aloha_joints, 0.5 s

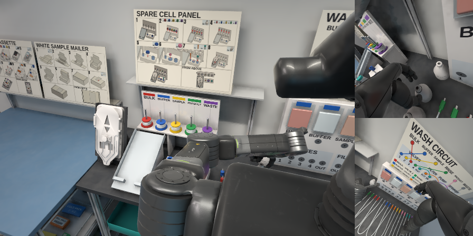R joints 109 45 -58 98 -101 110 -132, 449 -229 1344, 0 0 -100, 100 0 0, 96, tips 15 -12 123, 21 106 124, 4 106 125, -13 107 122, -28 104 102. L joints 67 5 -82 72 29 -102 124, 555 37 909, 15 -6 -99, -52 -85 -3, 41, tips 15 -18 124, 24 -74 125, 6 -76 125, -10 -40 66, -21 -39 60. Torso joints 364. Base. Camera -209 125 1567, 80 28 -53, 32 -95 -2
[1.166, 0.096, -1.436, 1.255, 0.503, -1.779, 2.156, 0.43, 0.015, -0.018, 0.124, 0.024, -0.074, 0.125, 0.006, -0.076, 0.125, -0.010, -0.040, 0.066, -0.021, -0.039, 0.060, 1.909, 0.777, -1.012, 1.706, -1.754, 1.928, -2.306, 1.00, 0.015, -0.012, 0.123, 0.021, 0.106, 0.124, 0.004, 0.106, 0.125, -0.013, 0.107, 0.122, -0.028, 0.104, 0.102, 0.364, 0.000, 0.000, 0.000]

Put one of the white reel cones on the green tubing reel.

[1.144, 0.090, -1.445, 1.232, 0.486, -1.753, 2.162, 0.27, 0.015, -0.026, 0.124, 0.024, -0.064, 0.125, 0.006, -0.068, 0.125, -0.010, -0.040, 0.066, -0.021, -0.039, 0.059, 1.909, 0.777, -1.012, 1.706, -1.754, 1.928, -2.306, 1.00, 0.015, -0.012, 0.123, 0.021, 0.106, 0.124, 0.004, 0.106, 0.125, -0.013, 0.107, 0.122, -0.028, 0.104, 0.102, 0.364, 0.000, 0.000, 0.000]
